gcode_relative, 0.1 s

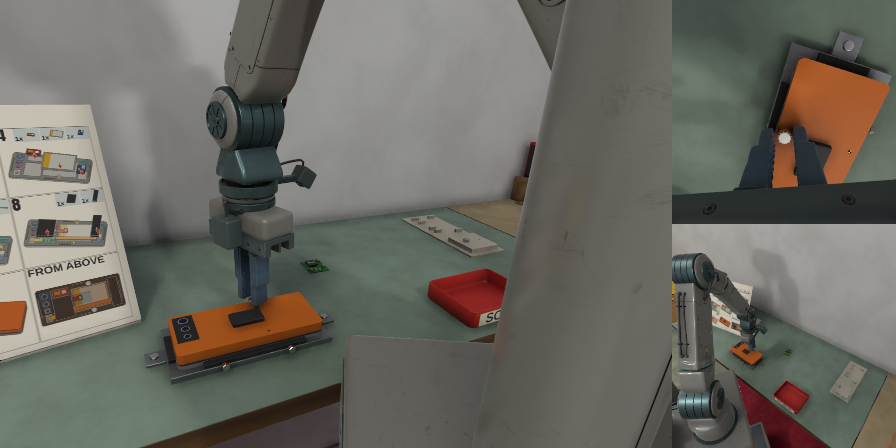R 291 343 46, 0 -1 -100, -63 -78 1, 16. Base. Camera -197 232 325, 94 1 -34, 3 -100 5

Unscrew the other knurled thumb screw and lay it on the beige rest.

G91 G1 X-0.2 Y0.2 Z0.5 A0.1 B-0.2 C-12.7 S16.2
